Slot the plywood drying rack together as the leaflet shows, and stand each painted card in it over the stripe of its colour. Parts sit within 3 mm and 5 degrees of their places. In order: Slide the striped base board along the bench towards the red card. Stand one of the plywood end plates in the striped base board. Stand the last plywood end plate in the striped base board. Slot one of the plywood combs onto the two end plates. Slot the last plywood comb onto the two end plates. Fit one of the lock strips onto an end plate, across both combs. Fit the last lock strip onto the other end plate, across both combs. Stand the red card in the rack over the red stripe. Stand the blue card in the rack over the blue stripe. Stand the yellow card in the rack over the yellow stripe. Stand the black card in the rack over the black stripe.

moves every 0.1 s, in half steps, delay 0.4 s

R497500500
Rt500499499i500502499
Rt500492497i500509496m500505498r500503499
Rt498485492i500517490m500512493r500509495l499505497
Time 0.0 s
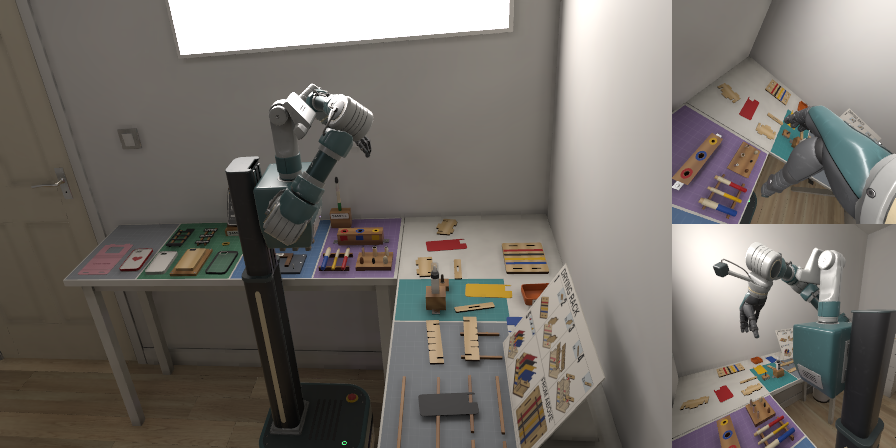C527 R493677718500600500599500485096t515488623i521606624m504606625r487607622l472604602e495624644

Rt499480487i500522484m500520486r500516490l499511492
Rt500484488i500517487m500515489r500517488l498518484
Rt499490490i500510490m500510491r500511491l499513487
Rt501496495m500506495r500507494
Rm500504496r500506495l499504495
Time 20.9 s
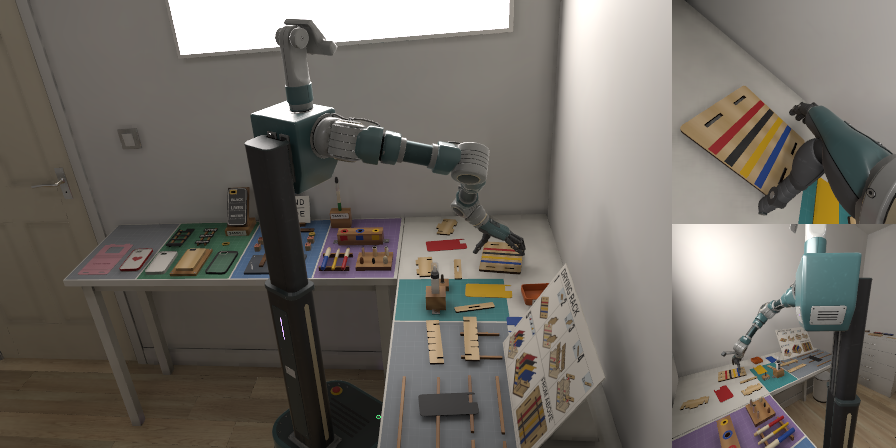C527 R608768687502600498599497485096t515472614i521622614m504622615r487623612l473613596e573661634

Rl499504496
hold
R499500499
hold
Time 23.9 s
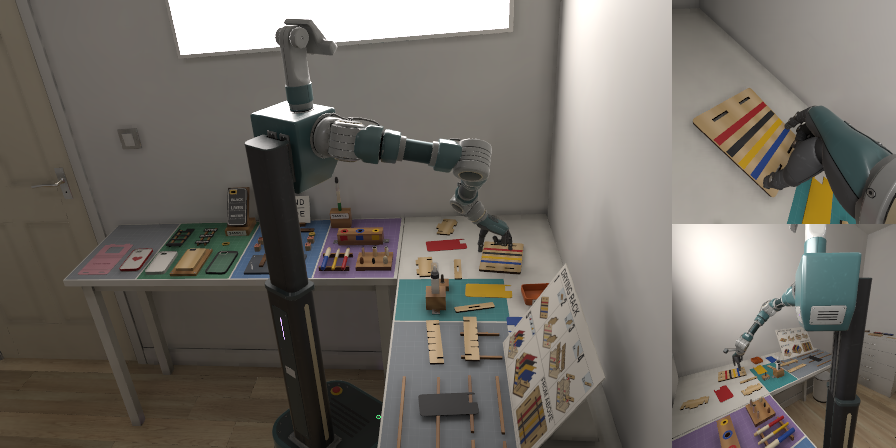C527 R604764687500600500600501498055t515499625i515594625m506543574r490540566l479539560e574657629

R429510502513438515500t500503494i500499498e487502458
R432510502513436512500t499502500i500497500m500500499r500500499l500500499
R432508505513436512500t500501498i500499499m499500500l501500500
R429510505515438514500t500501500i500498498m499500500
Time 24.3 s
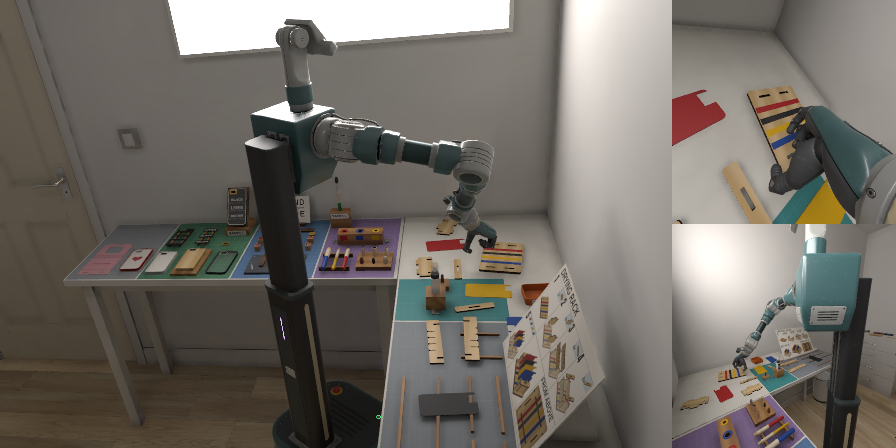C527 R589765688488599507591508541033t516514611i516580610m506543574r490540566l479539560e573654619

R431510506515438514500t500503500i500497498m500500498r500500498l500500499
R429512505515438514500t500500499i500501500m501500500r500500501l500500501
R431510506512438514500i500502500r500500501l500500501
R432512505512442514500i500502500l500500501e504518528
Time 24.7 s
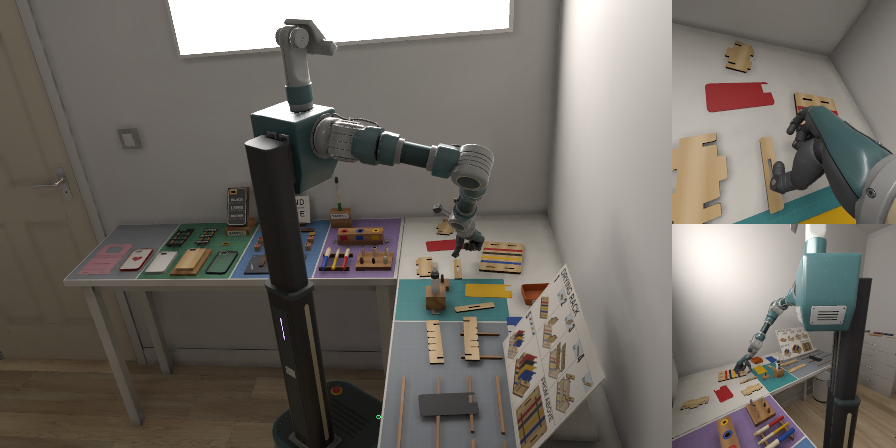C527 R575768688475597507563510577030t515515609i516577609m506543574r490540566l479539559e571655613

R449518504510456510500e499528524
R466528501506474505500e495534517
R484520502503488503500e495526509
Re497512503
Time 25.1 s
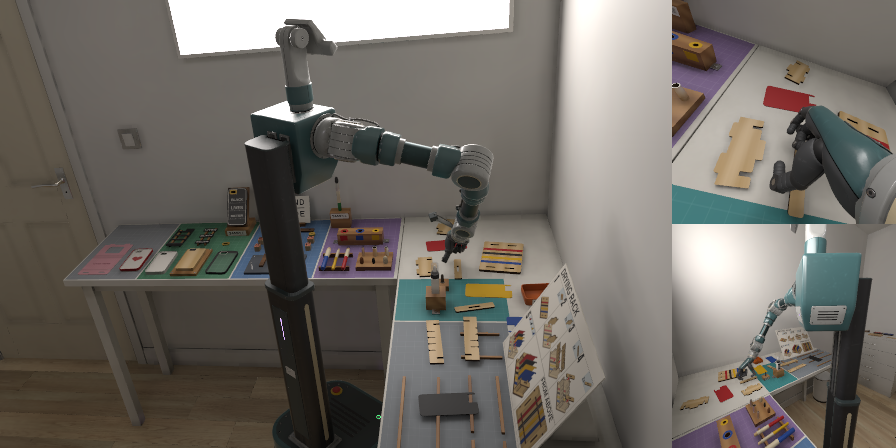C527 R560770689463593502523507597030t515516608i516578608m506543574r490540566l479539560e572657617

hold
hold
hold
hold
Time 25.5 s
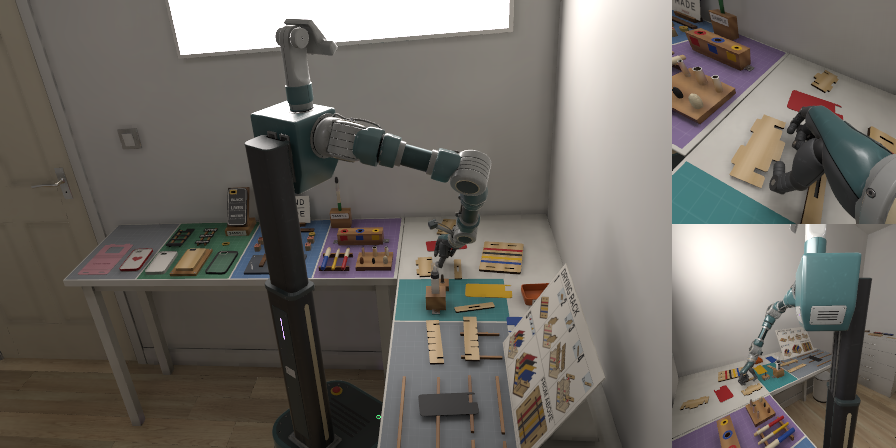C527 R555774690459591499505503600030t516516607i516578608m507543574r490540566l479539560e571662621

hold
R497508500
R496518502
R496528502499500499500
R497528503
R497522503
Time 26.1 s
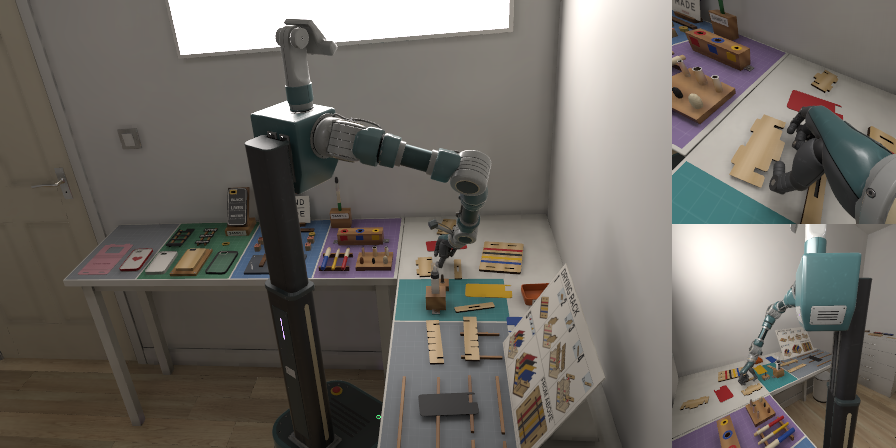C527 R555774690459591499506503600030t516516607i516578608m507543574r490540566l479539560e571662621

R499512501
R499506499
hold
hold
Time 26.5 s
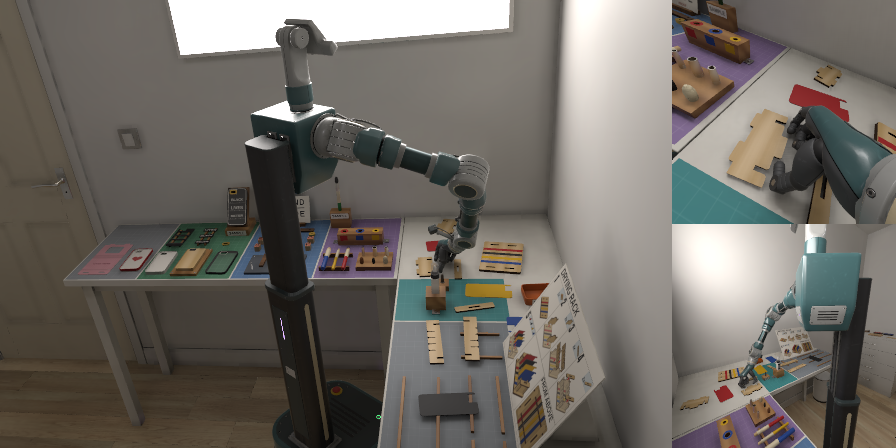C527 R555780690459591499506504600030t516516607i516578608m507543574r490540566l479539560e570666623

R493502499499502499500t500504499i500495500
R489500500
R489498500497500500500t500504499
Rt500504500i500496501
Ri500496501
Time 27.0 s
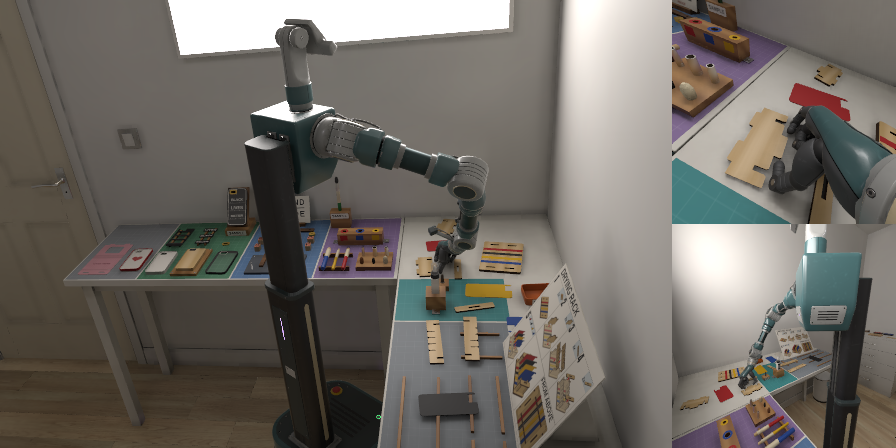C527 R555780690459591499506504600030t516516607i516577607m507543574r490540566l479539560e570667623

Rt501503500i501495500
Ri501495500
Rt500499500i500499500
Rt500507498i501493497m500500499r500500498l500500498
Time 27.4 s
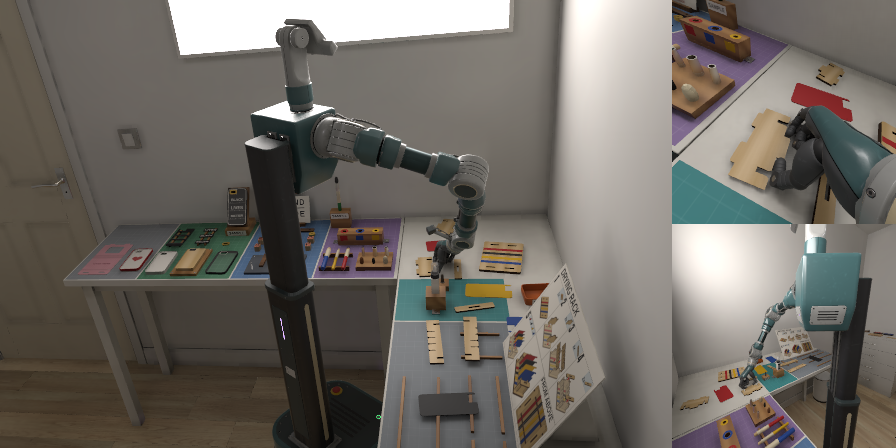C527 R553780690459591498506505600022t516521606i517571608m507543574r490540566l479539560e570667624

Rt501516495i503486493m500500497r500500497l501500497
Rt502522492i504481490
R497498500m500500497r500500497l501501497
Rt501520492i502481490m500500497r500500497
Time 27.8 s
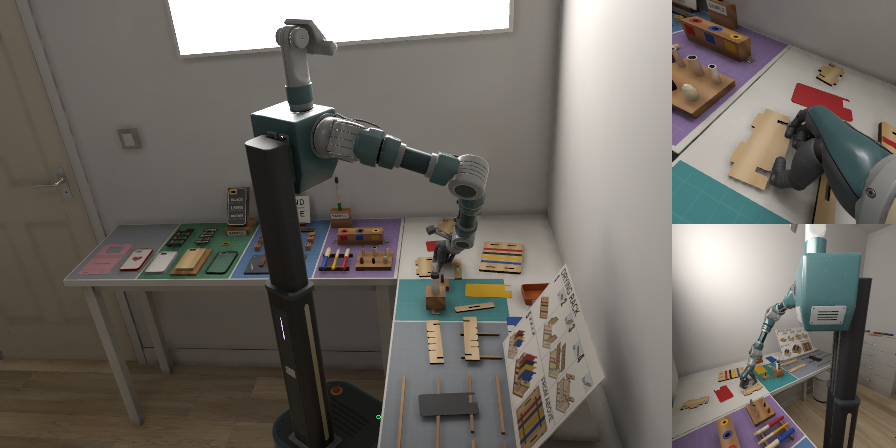C527 R553780690459591498506505600020t517521607i517568608m507543574r490540566l479539560e570666624

R497498500t501522491i501479489m500500497r500500497l500500498
R497496500t501518493i500483491m500500497r500500497l500500498
Rt501513495i501487494m500500497l500500498
Rt500511496i501489496m500500497r500501497l500501498
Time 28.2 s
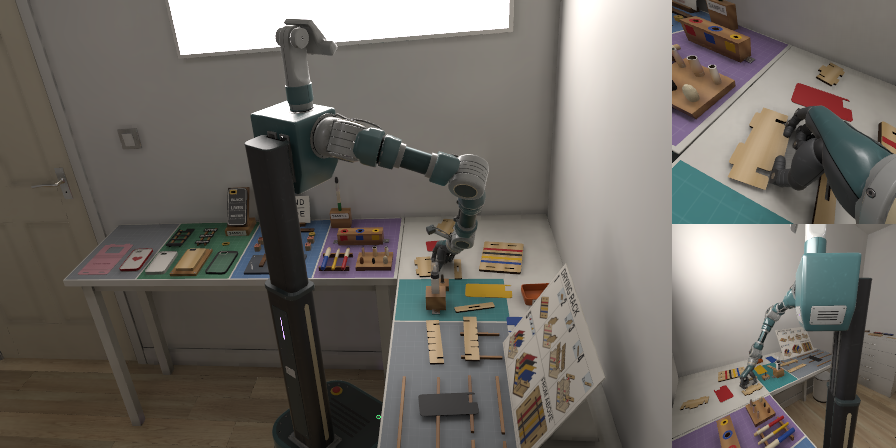C527 R553780690459591498506505600018t518523607i520568608m507544570r490540563l479540556e570666624

R497498500t500511496m500500497l500501498
R497496500m500500497r500501498l500501498
R497494500
Ri502489495m500501499r499501499l500501499
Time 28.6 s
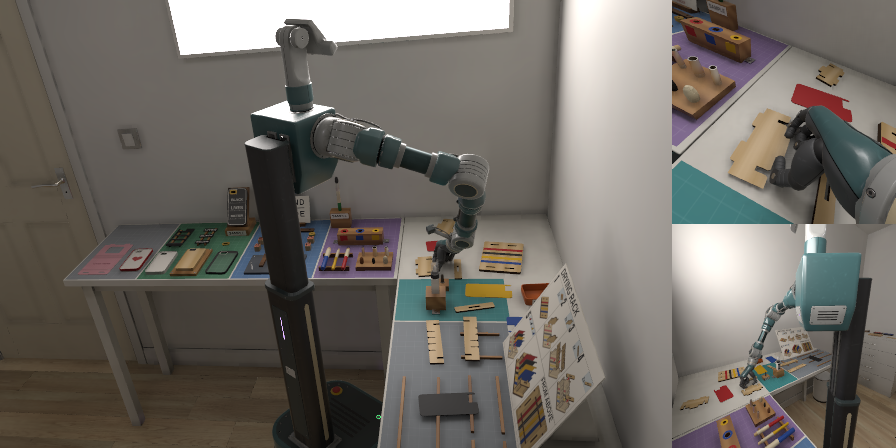C527 R553780690459591498506505600019t517523607i517569608m507544566r490540559l479540553e570666624

hold
hold
R497494500498504493500r500502499
R497488500495508487500
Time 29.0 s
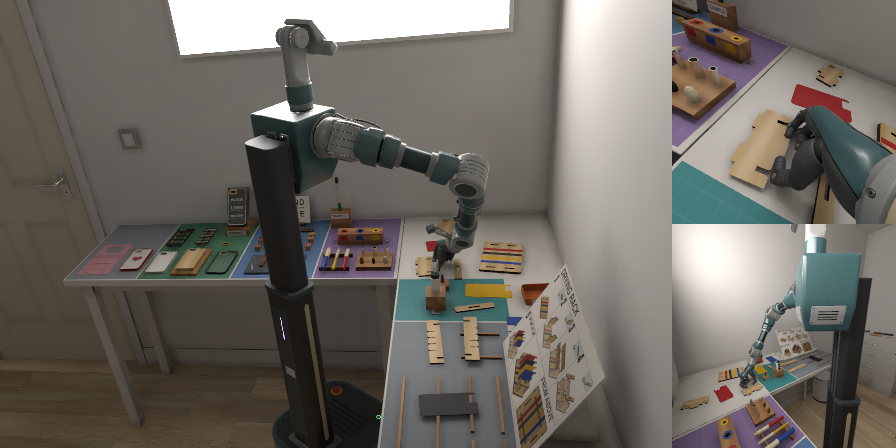C527 R553779690460591498506505600019t517523607i517569608m507544563r490541557l478541551e571666624

R494478500491514475500
R492470500488522464500t500512495
R487462502486528454500t501514494i503486493
R492460500481532450500t501516493i503484492e500492489
R504460496479536453500t501518492i503482491e497506492
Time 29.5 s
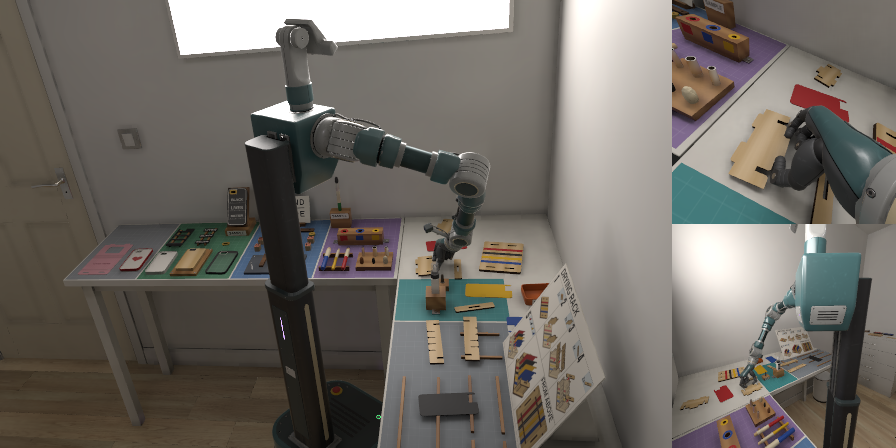C527 R553778690463593497509506599019t517523607i517569608m507545563r490543556l478542551e571664623

R518466487475542460500t501520491i503480489
R542472484475548468500t501522490i504479488
R562480478474556478500
R573482475475560482500
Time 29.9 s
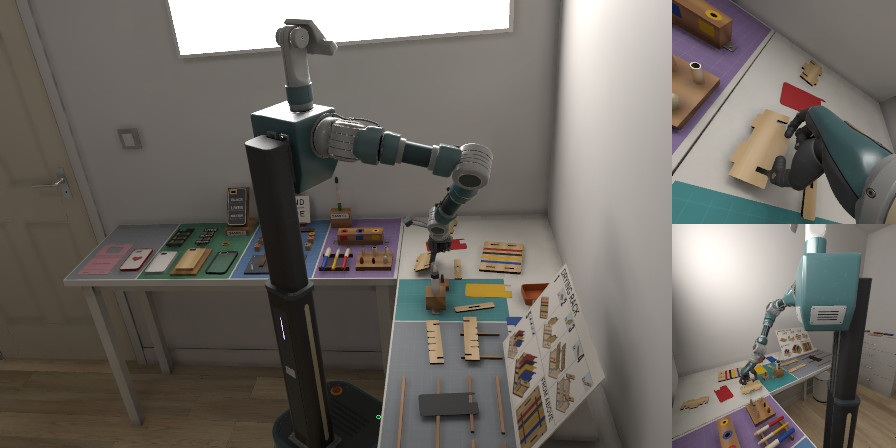C527 R553771691491599492529510595019t517523607i518569608m507545563r490543556l478542551e572658621

R576482472474560484500
R576480475474558484500e507494537
R577482476474560484500e506498541
R578482475474560484500e504500542
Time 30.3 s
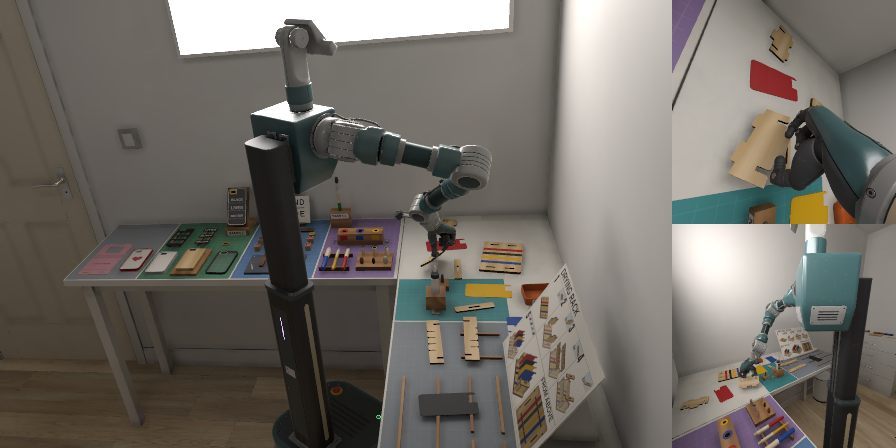C527 R561765686508596474561515578019t517523607i517569608m507545563r490543556l478542551e573660624

R577482473475560485500e503504541
R577480473475560485500
R577482473474560484500
R578482472474558484500
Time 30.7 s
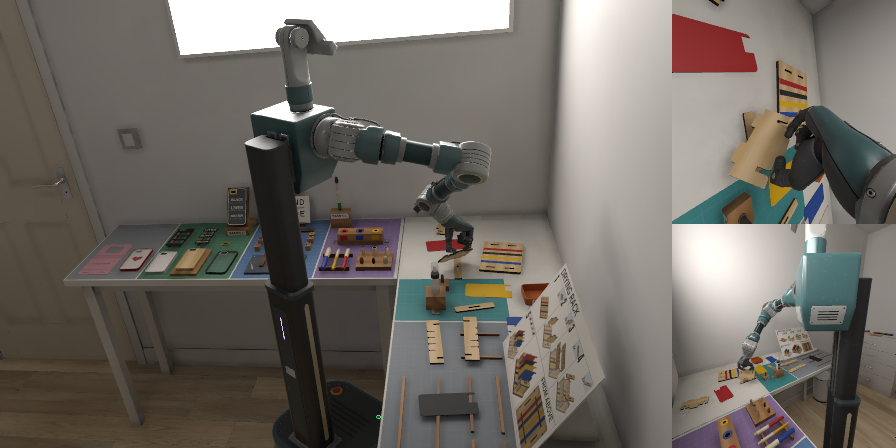C527 R577761680504589455589518543019t517523607i517569608m507545563r490543556l478542551e574659631

R573486475477556484500
R553500481483542489500t501520491i503480490m500501499
R531516488488524492500t501518492i503482491
R511514494496510496500t501516493i503484492
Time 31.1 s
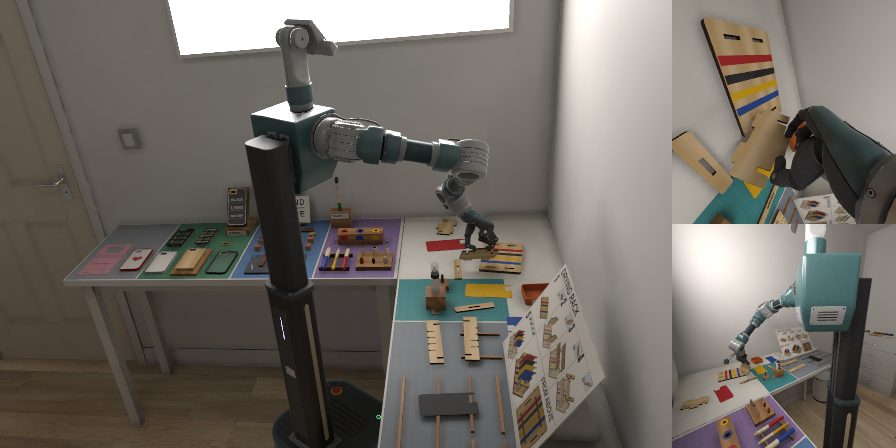C527 R593758674490580441599511499019t517523607i517569608m507545563r490543556l478542551e574660639

R503506497t500512495i502488494r500500499l500500499
Rt500510496i502489495
hold
hold
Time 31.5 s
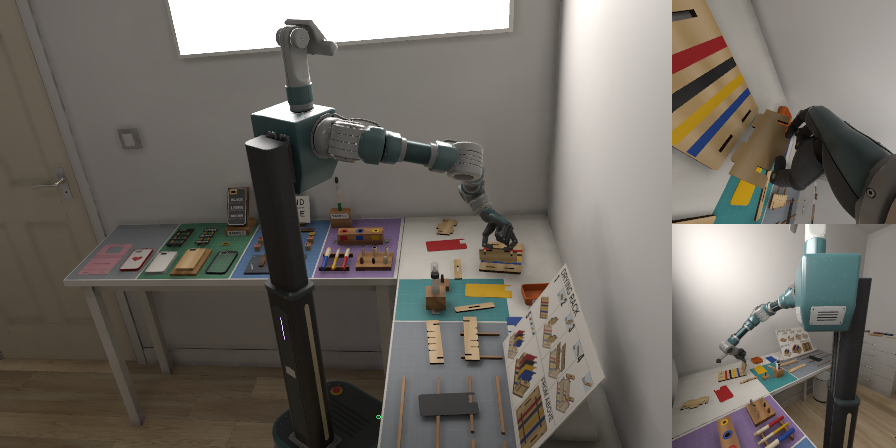C527 R604757670477573436595501468019t517523607i517569608m507545562r490543556l478542551e572665648

hold
hold
R497496500
Re503500503
Re504504498
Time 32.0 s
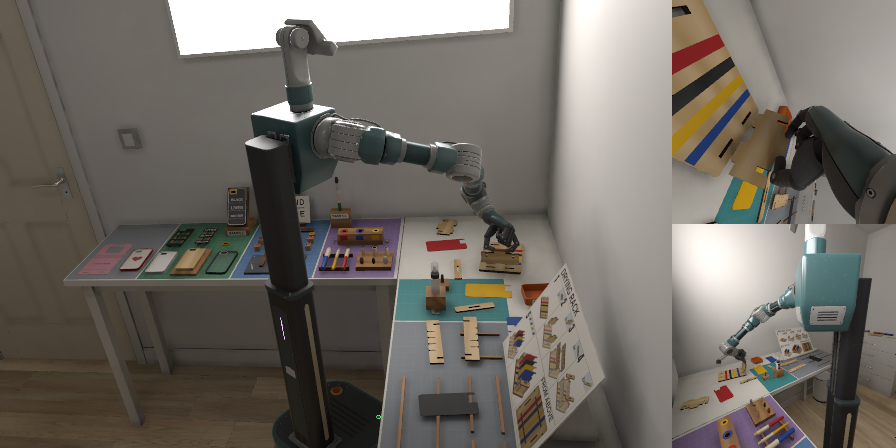C527 R605758669477573436594500467019t517523607i517569608m507546562r490543555l478542550e572666649

Re507510493
Re509514487
Re508516486
Re507516487
Re507516487
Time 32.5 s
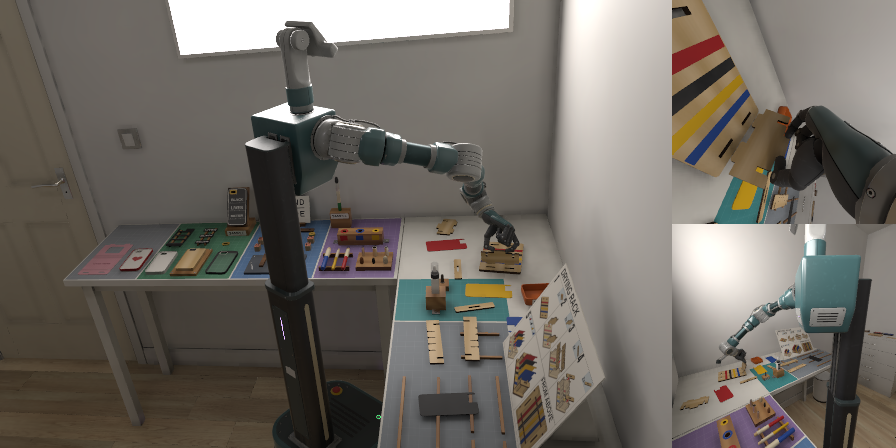C527 R605758669477573436594500467019t517523607i517569608m507546562r490543555l478542550e572666649

Re507516490
Re504514493
R497498500e501510496
hold
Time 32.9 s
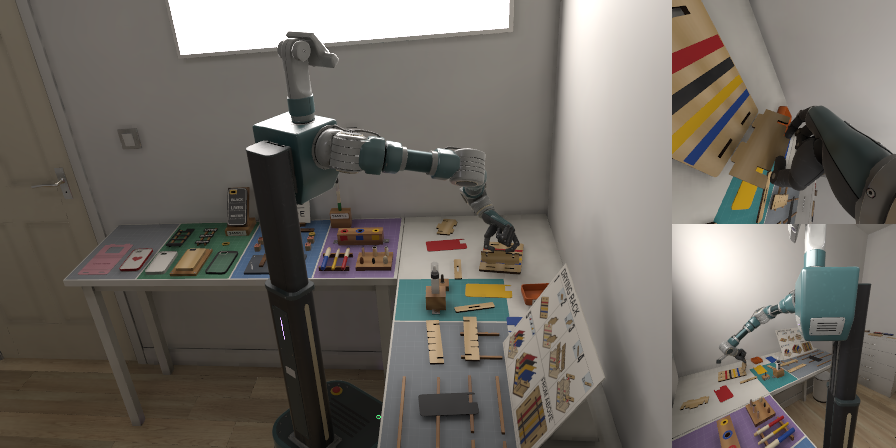C527 R605758669477573436594500467019t517523607i517569608m507546562r490543555l478542550e574669646

hold
hold
R497502500
R497504500
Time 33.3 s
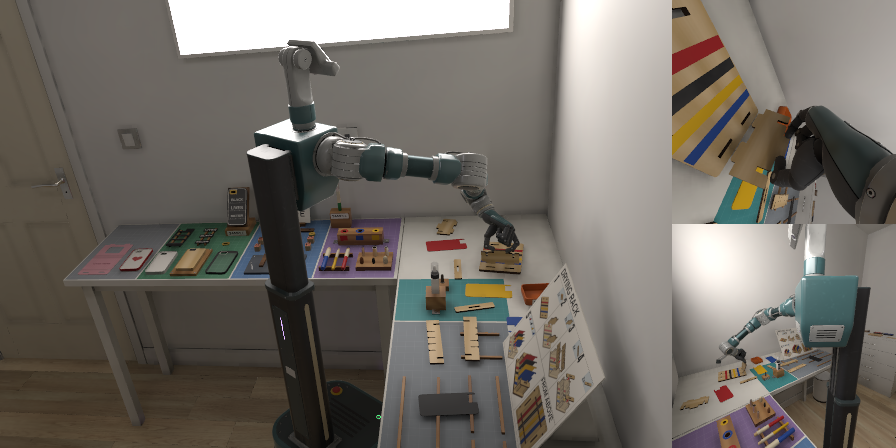C527 R605758669477573436594500467019t517523607i517569608m507546562r490543555l478542550e574671644

R499510501503500500500
R499514501504500498500
R497516503506500497500
R497514503506500497500
R499510501
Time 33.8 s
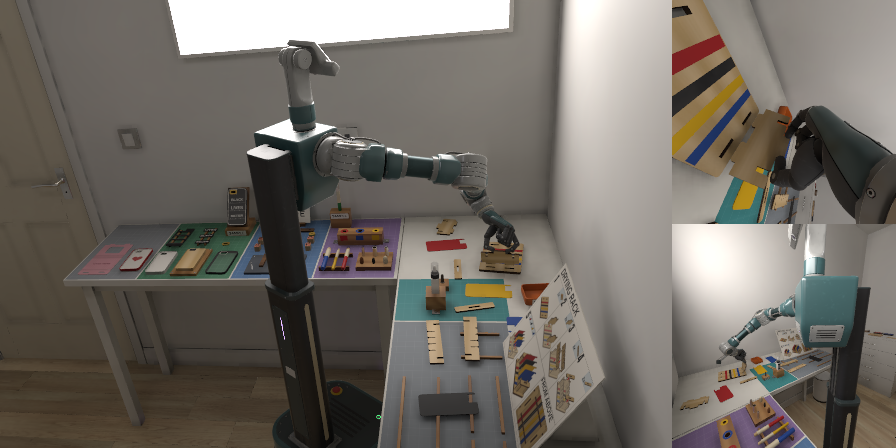C527 R605759669477573436594500467019t517523607i517569608m507546562r490543555l478542550e574672644

R499508499
hold
R497502497
R497500497
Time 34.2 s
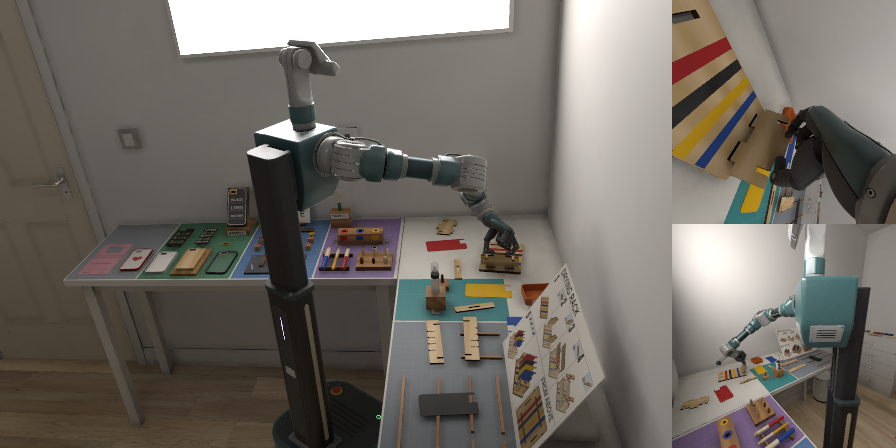C527 R605762670478576439594500467019t517523607i517569608m507546562r490543555l478542550e574673644

Rt500512495i502488495r500500501l501500501
Rt500511495i502489495
hold
hold
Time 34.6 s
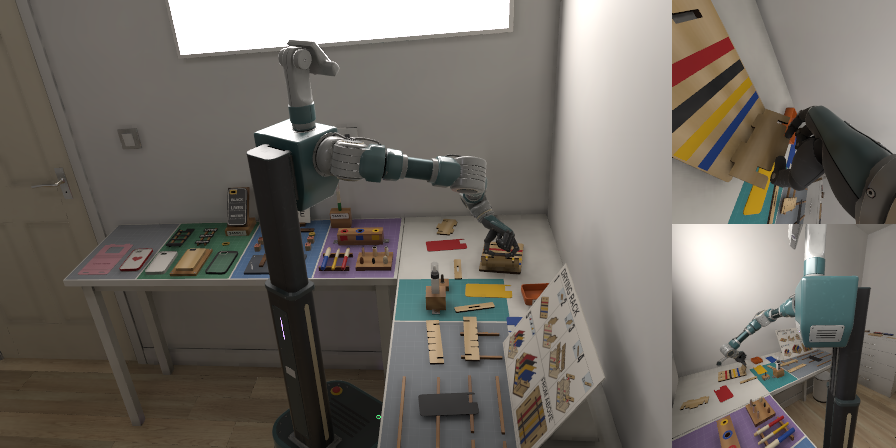C527 R605763670478576439594500467019t516523607i517569608m507546562r490543555l478542550e574674644

Rt500510496
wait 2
R497498500499502501500
R496498502494502503500
R497498503490500505500
R497498506487500505500
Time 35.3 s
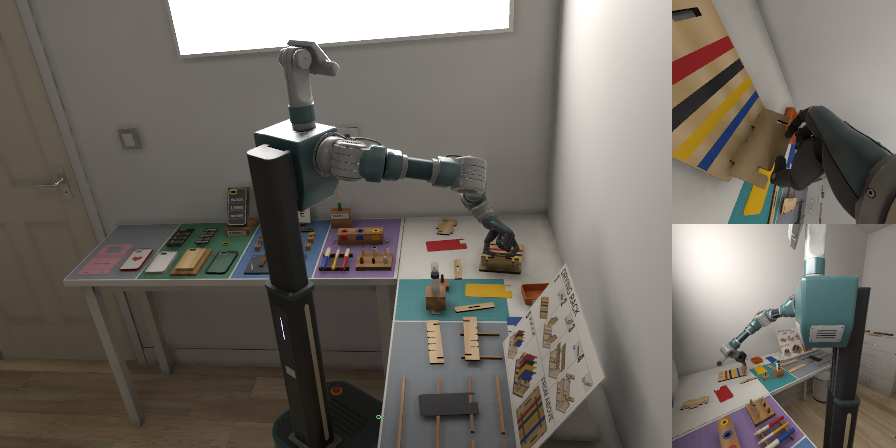C527 R605763670478576439594500467019t516523607i517569608m507546562r490543556l478542551e574674644

R499498507485500505500
R499498507485500505500
R500498508485500505500
R500498508485500505500
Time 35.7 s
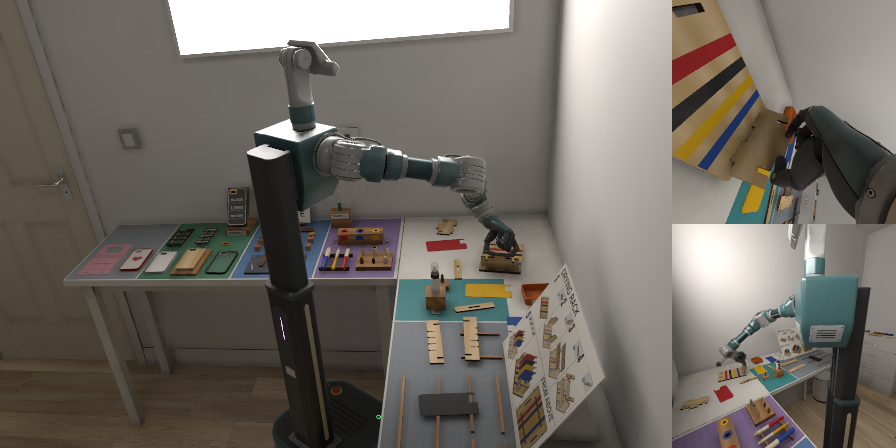C527 R605763670476573436594501466019t516523607i517569608m507546562r490543556l478542551e574675646

R500498508485500505500
R499498507485500505500
R499500507485500505500
R499500507485500505500
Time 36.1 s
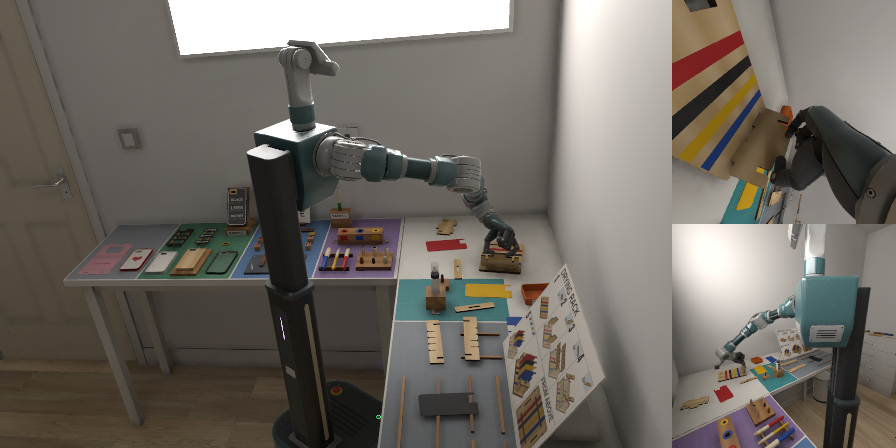C527 R605762671473564428594501466019t516523607i517569608m507546562r490543556l478542551e572677653

R499500507487498505500
R499500504492498503500
hold
R497498500499500499500
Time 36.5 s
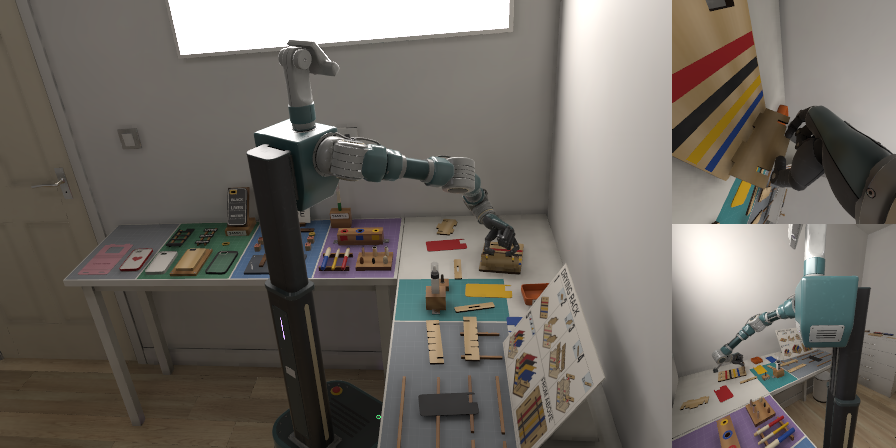C527 R606762673471555422594500466019t516523607i517569608m507546562r490543556l478542551e569680660

hold
R497498500
hold
hold
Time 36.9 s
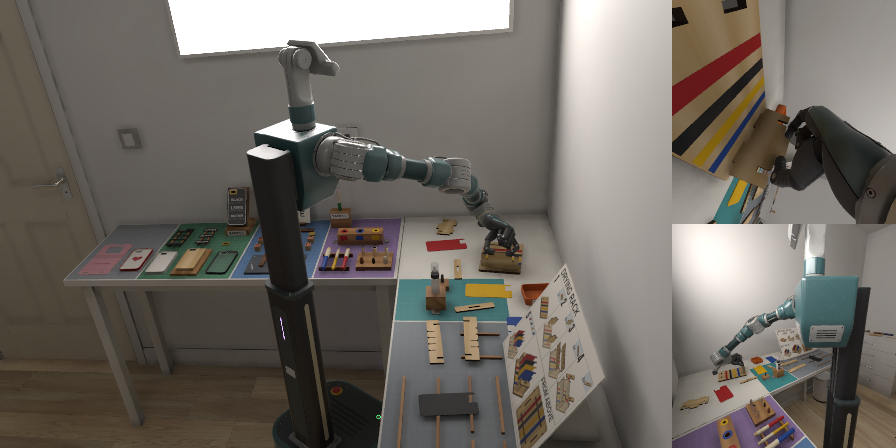C527 R606762673471550419594500466019t516523607i517569608m507546562r490543556l478542551e567683664

hold
R497498500499500501500
R499500501496500502500
R499502504493500502500
R500502506492500500500
R500504506490500502500
R500504506489500503500
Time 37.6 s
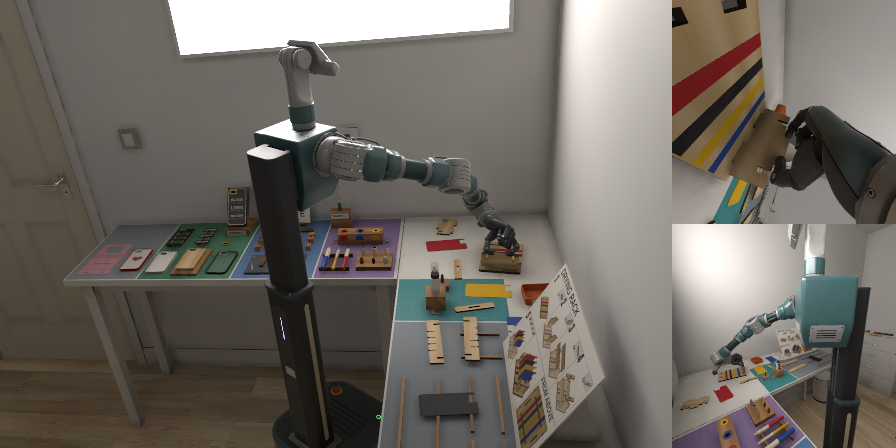C527 R606762673470550418594500466019t516523607i517569608m507546562r490543556l478542551e567683664

R500502506490500502500
R499500504493498502500t500512495i502488495
Rt500510496i502489496
hold
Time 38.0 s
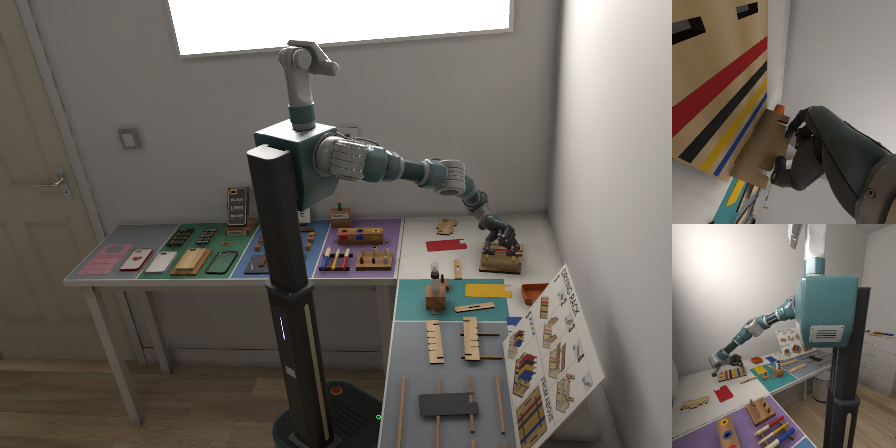C527 R607763675470544415594499466019t516523607i517569608m507546562r490543556l478542551e564686669

Rt500511495i502488494
Rt500514494i502486493
Rt500516493i503484492
Rt501518492i504482491
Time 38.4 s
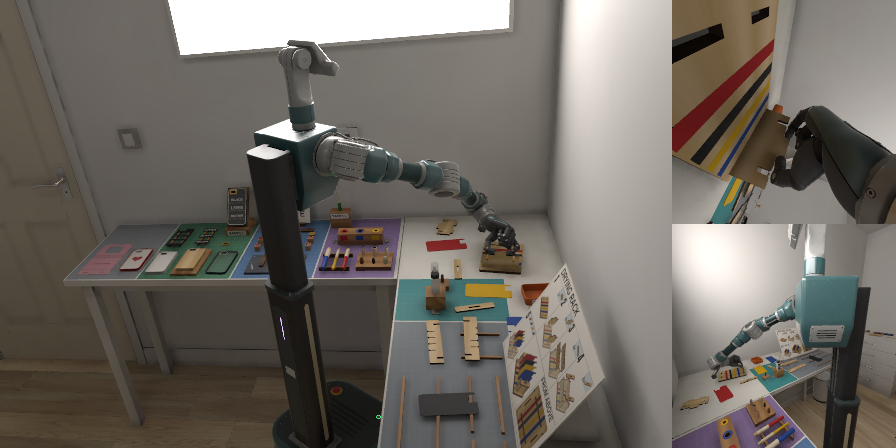C527 R607763675470540413594499467019t516523607i517569609m507546562r490543556l478542551e561689673

Rt501520492i504480490
Rt501522490i504478488
hold
hold
R497498500500500500500i501479489
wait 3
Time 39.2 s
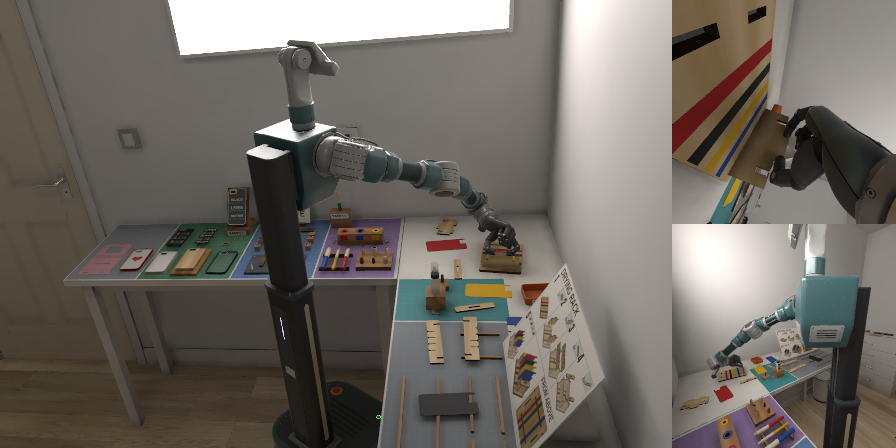C527 R607762675470540413594498466019t518523607i520568608m507546562r490543556l478542551e561689673

Rt502519492i504481490
Rt501508497i501492497
Rt500499500i499500500
Ri499501500
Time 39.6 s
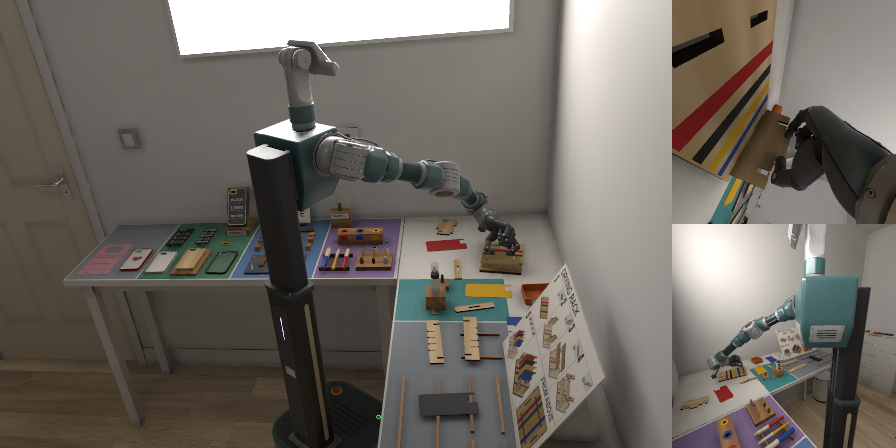C527 R607763675470540413594498467019t516523608i517569609m507546562r490543556l478542551e561689674

Rt499498500i499502500
Rt499497500i499504500m500500501
Rt499493500i498509499m500499505r500498504l500499501
Rt500495500m500498507r500499504l501498505
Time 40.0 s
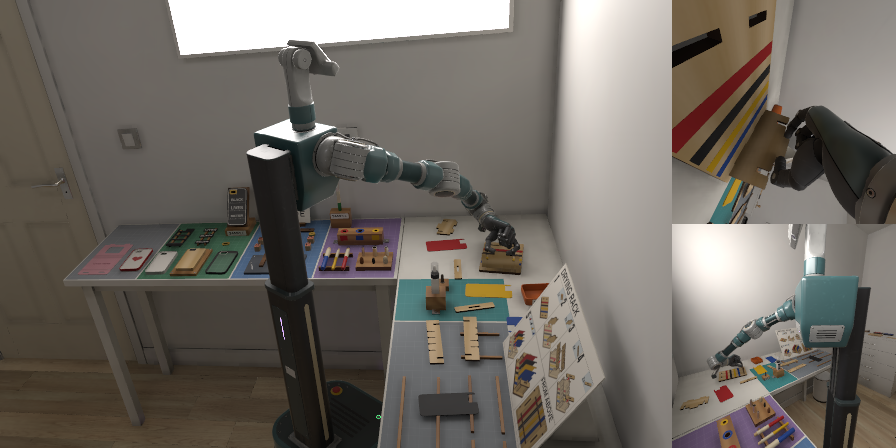C527 R607763676470540413594498466020t516522608i518568609m507546562r490543556l478542551e561689674

Rm500498507r500498507l500498504
Rt501500499m500499507l501498504
Rr500499505l501498503
R497496500r500500502
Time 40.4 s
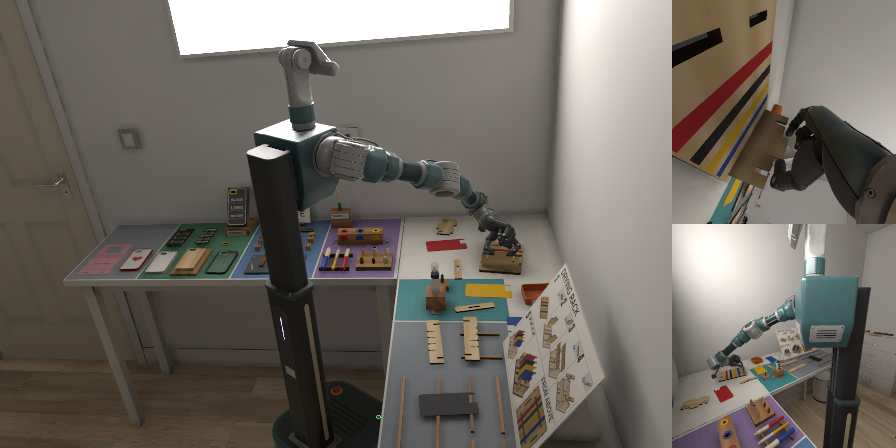C527 R607763675470540413594498467028t515517608i516575608m507545565r490542558l478541552e561689674

R497492503r500500502l500500502
R499480507m500500501
R500470511
R502470510l500501501
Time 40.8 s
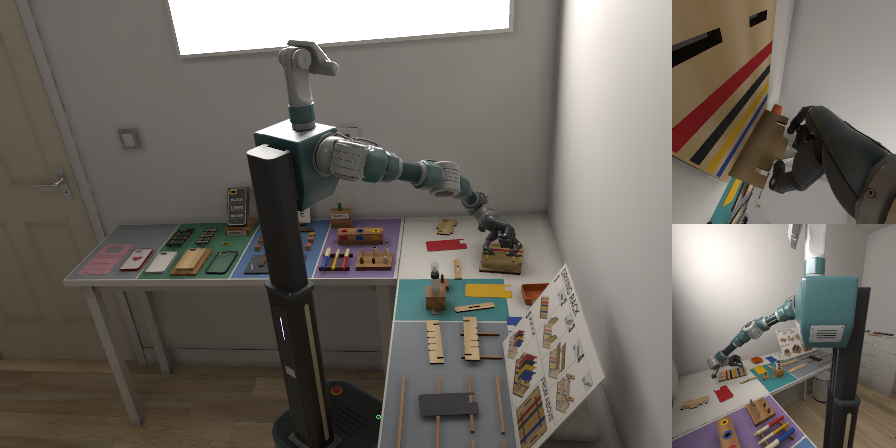C527 R607762675470540413594498467029t516516607i516578608m507543573r490540565l479538557e561689674

R500478506
R497488503
hold
hold
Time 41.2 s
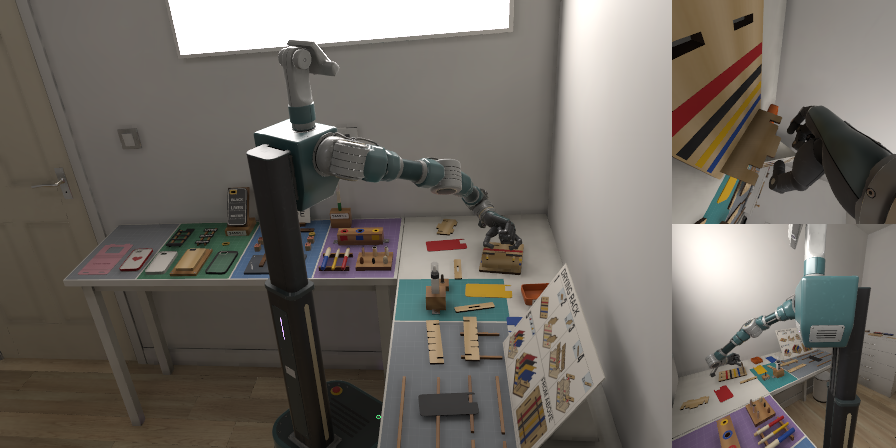C527 R607759677470540414594498467029t516516607i516578608m507543574r490540566l479538559e562687673

R499498499
hold
R496486502501500501500
R490474507501496501500
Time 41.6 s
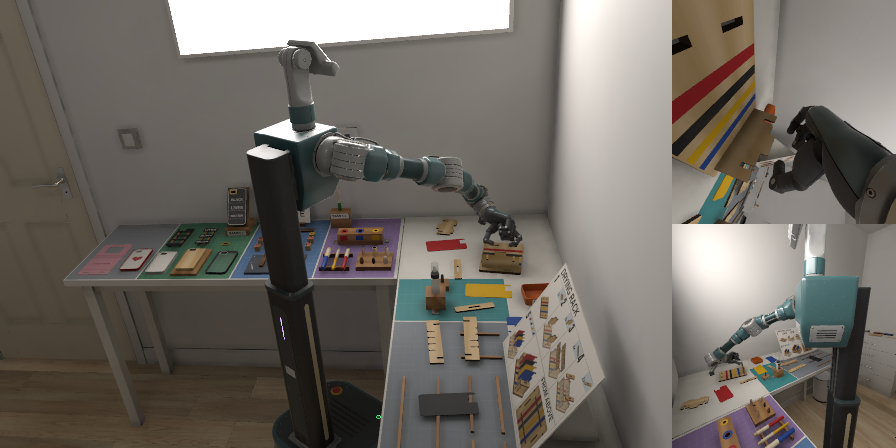C527 R608757678470540413594498466029t516516607i516578608m507543574r490540566l479539559e563685673

R477478536507482504500
R458498568513464507500
R446512589517454508500e502480513
R442518594517450508500e496484521
R442518594517450508500
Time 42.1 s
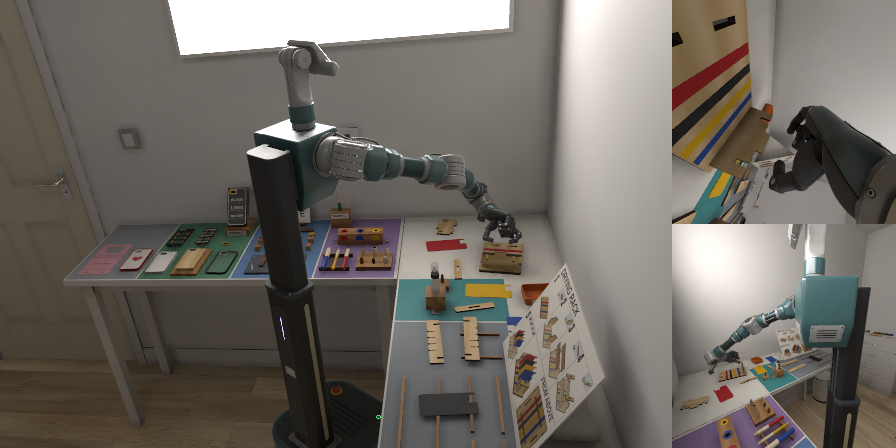C527 R607754679471541413595499468029t516516607i516578608m507543574r490540566l479539559e565683671

R442518594519450509500
R444518592519450509500
R445518591519450509500e492494520
R445518591519450509500e491496522
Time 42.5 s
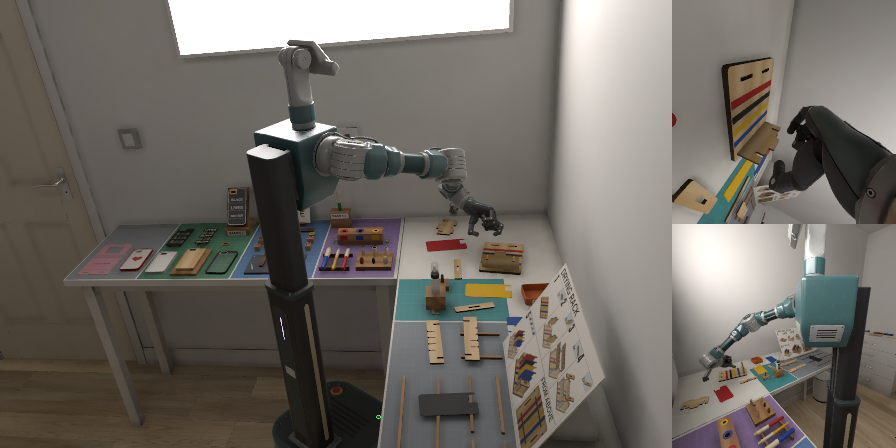C527 R598757697497550413600507501029t516516607i516578608m507543574r490540566l479539559e566678673

R445518591520450508500e491494522
R445520591520450508500e488500522
R446518589519450509500e489500517
R448518588519450509500e489500517
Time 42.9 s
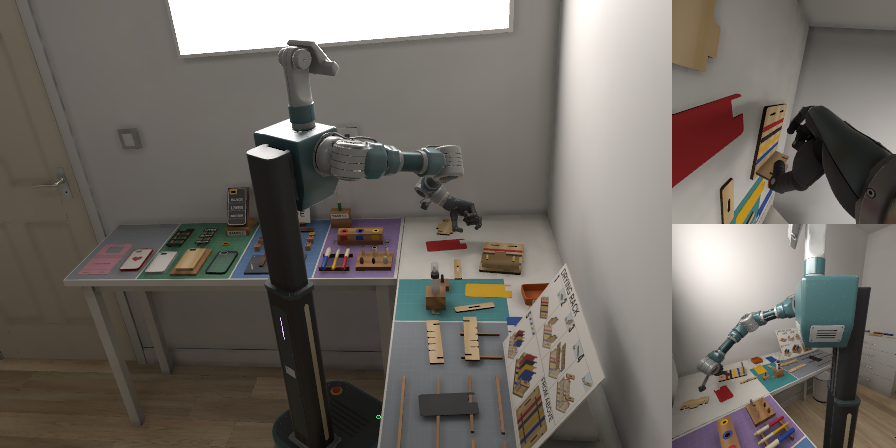C527 R588761716523561424592511537029t516516607i516578608m507543574r490540566l479539559e564677677

R448520588519450509500
R449518589520450511500
R449518587519450509500
R463524566516462507500e488512510
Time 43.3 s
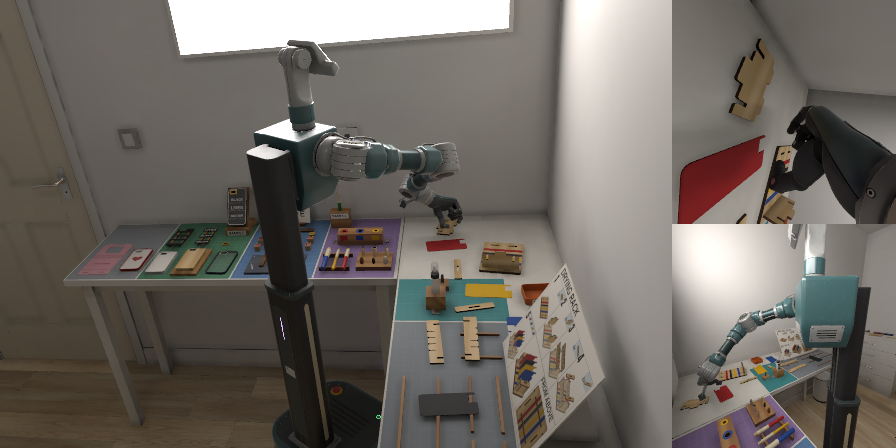C527 R578766736542572445572510568029t516516607i516578608m507543574r490540566l479539559e561677682

R476532540510476504500e486518509
R491524519506490503500e490514505
hold
hold
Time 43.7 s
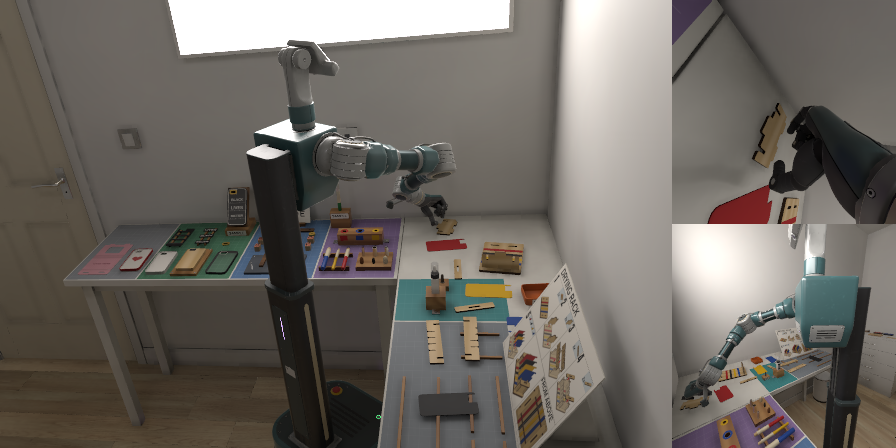C527 R568770755552580471544504590029t516516607i516578608m507543574r490540566l479539559e559678685

hold
R499500499
hold
hold
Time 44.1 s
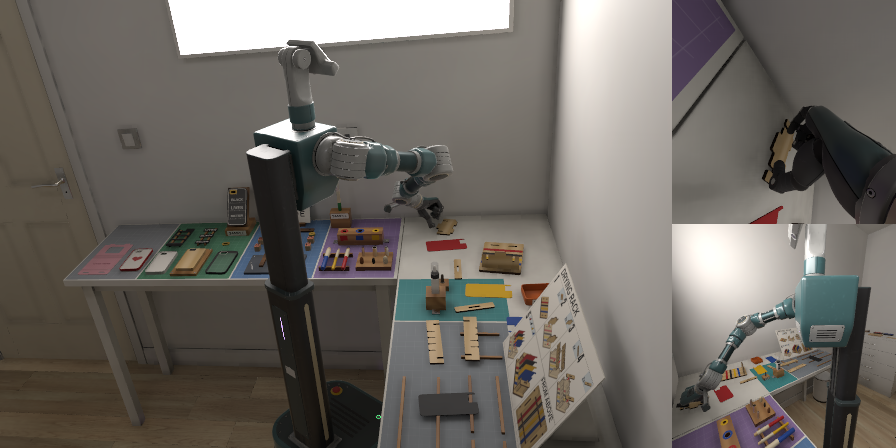C527 R566774759552582478537502593029t516516607i516578608m507543574r490540566l479539559e557680687

hold
R502506504501500499500
R505514510e493522496
R507522512501498499500e489534495
R509524511501498499500e487532496
R504518507
R500512503501500499500
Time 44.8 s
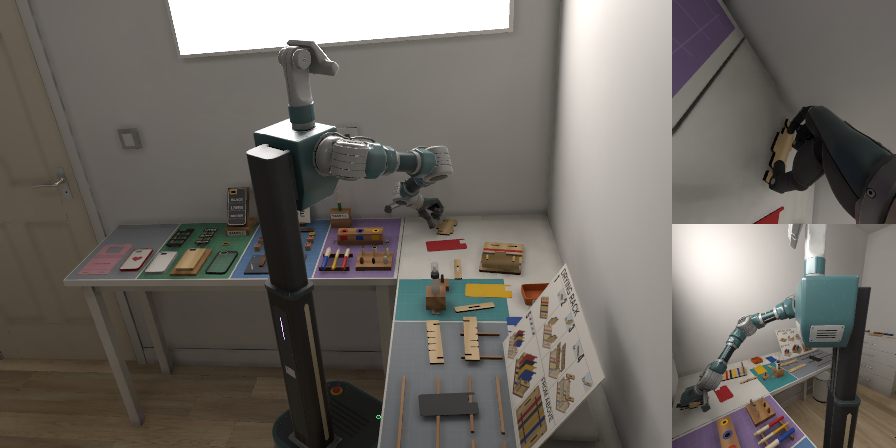C527 R567775760552582478537501593029t516516607i516578608m507543574r490540566l479539559e557681687

hold
hold
R501502499t501502500i501497500
R506500497t501505500i501495500
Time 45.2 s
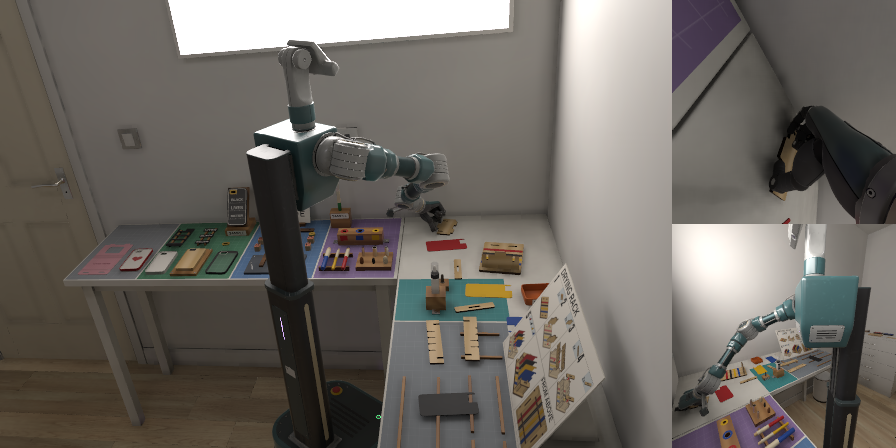C527 R569779762553582479536500593029t516516607i516578608m507543574r490540566l479539559e554687686

R507498496
Rt501505500i500495500
Ri500495500
Ri500495500
Ri500495500
